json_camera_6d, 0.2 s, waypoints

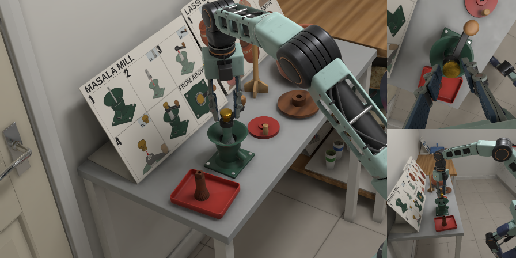R 83 -47 1657, 8 77 63, 99 -13 3, 41. Camera 1202, -9 -77 -64
{"arm": {"position": [0.083, -0.047, 1.657], "rotation": [-0.107, -0.627, 0.772, 0.991, -0.132, 0.031], "gripper": 0.041}}

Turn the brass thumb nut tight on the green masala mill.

{"arm": {"position": [0.084, -0.047, 1.656], "rotation": [-0.553, -0.493, 0.672, 0.829, -0.406, 0.384], "gripper": 0.041}}
